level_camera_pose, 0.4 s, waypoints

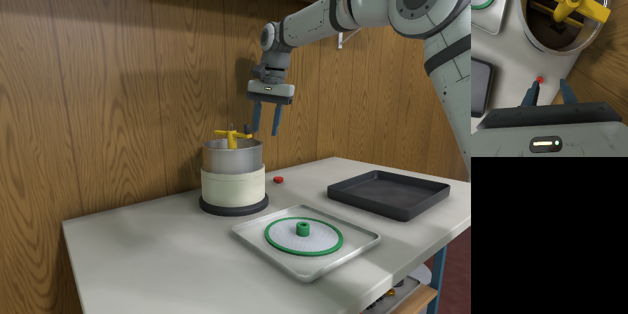R 77 97 755, -13 99 9, -90 -15 40, 42. Camera 262, -1 22 98, 100 3 0
R519524439487599509410485540042

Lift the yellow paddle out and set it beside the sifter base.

R513515431478596515445475580042
